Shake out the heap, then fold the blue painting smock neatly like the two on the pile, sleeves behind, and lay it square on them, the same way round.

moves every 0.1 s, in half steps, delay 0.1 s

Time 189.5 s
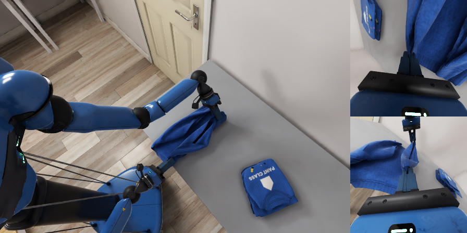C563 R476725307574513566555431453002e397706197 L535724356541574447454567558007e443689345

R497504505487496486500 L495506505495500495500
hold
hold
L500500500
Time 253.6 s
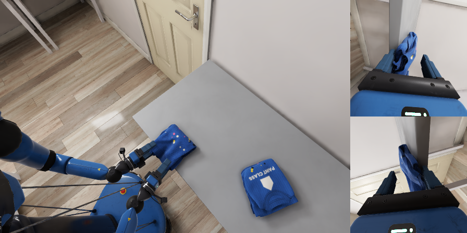C563 R471733304560517578487598489070e415705183 L453733326577517561514402511070e331707305

R500488500500500500495 L500486502500500500495
R502488502 L503486504
R502488502 L505488503
hold
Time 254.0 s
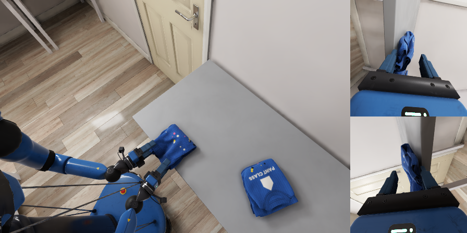C563 R471730304560517578487598489060e415705182 L453730326577518561514402511060e330707305

R500496500
hold
hold
hold
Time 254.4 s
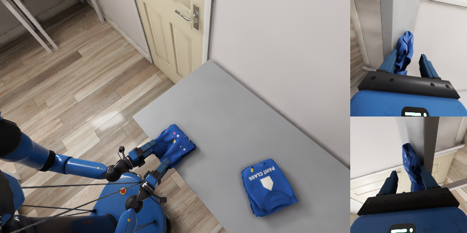C563 R471729304560517578486598489060e415705182 L454729326577518561514402511060e331707305

R505502503500500500497 L503500504500500500497
R507502507500500500496 L507502505
R508502509 L507502505
R507504507 L507504507500500500494
R507504507500500500496 L507504507
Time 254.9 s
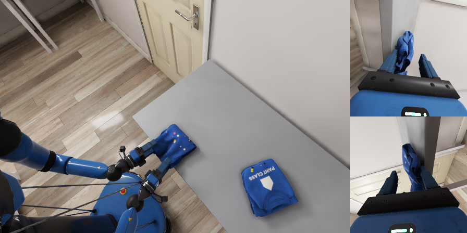C563 R472729305560517578487598489058e415705184 L455729327577517561514402511057e331707304

R507502507502500500496 L507502507
R507502507 L507502505
R507502507 L507502505502502500496
R507502507 L507502507
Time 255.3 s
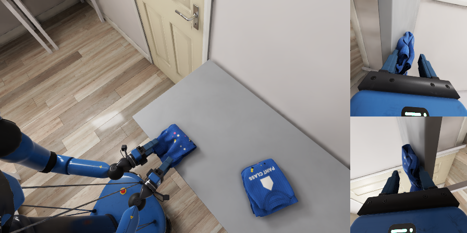C563 R474730307560516578487599490052e415706186 L457730329577517561514402511054e333708303

R505504507 L507502507500500500500
R503502506
R502500502500500500497
R500498500500500500497
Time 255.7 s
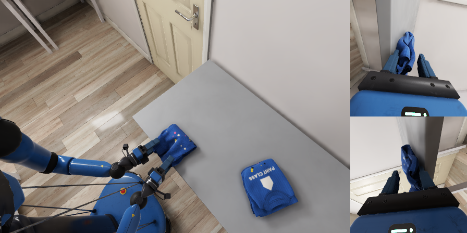C563 R475731308560516578487599490052e415706188 L458730330578517560514401510050e334708303

L500500500
R500500500
hold
hold
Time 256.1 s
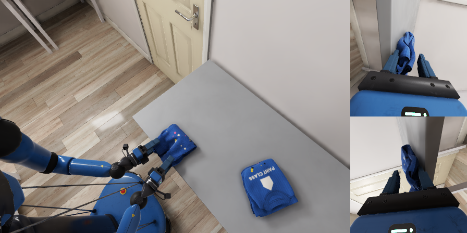C563 R475731308560516578487599490049e415706188 L458730330578517560514401510050e334708303

hold
R500502498498502500491 L498504500500500500490
R498506498498502500481 L498508498498498500480
R498510498 L498510498
R498512498500500500471 L500510498500500500470
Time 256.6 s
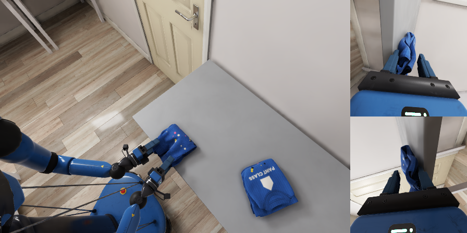C563 R475731308561517578487599489048e415706188 L458731330577517561514402511050e334708303

R498516498 L500514498
R498512500500500502480 L500512498500500500490
R500510500 L498508500500500500490
R500506498500500500497 L498508500
